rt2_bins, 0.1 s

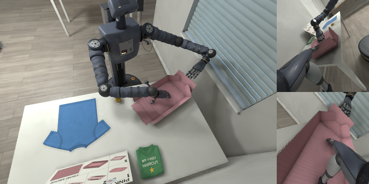R 545 47 781, 2 -1 -100, 5 100 -1, 96, tips 1 -29 112, 25 135 106, 1 144 111, -16 136 106, -37 122 88. L 528 405 849, 5 -26 -96, -16 95 -26, 96, tips 16 31 114, 25 -138 103, 3 -142 113, -17 -139 104, -37 -122 87. Base. Camera 856 -403 1677, -42 32 -85, 54 84 5

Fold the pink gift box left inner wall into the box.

0 128 128 128 128 128 128 0 128 128 128 128 128 128 128 128 128 128 128 128 128 128 128 128 129 128 128 128 128 0 128 128 128 128 128 128 128 127 127 128 128 128 128 128 128 128 128 128
